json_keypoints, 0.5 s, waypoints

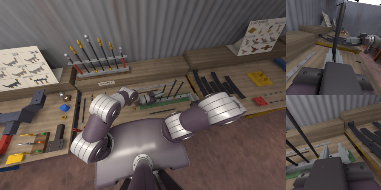R 308 -502 185, 97 -13 -22, -13 -99 0, 32. L 381 -256 185, 16 -99 2, -99 -16 -1, 11. Base. Camera 6 -16 902, 48 -9 -87, -19 -98 0
{"right": {"points": [191.5, -486.4, 211.2, 311.0, -475.6, 184.6, 304.1, -527.4, 184.4]}, "left": {"points": [361.3, -137.3, 182.0, 365.4, -258.2, 184.8, 396.3, -253.1, 185.1]}, "base": [0.0, 0.0, 0.000]}

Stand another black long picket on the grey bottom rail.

{"right": {"points": [191.5, -486.3, 211.1, 311.0, -475.5, 184.6, 304.1, -527.4, 184.4]}, "left": {"points": [360.4, -136.9, 183.6, 352.3, -259.9, 184.9, 407.6, -250.7, 185.1]}, "base": [-0.2, 0.1, 0.000]}
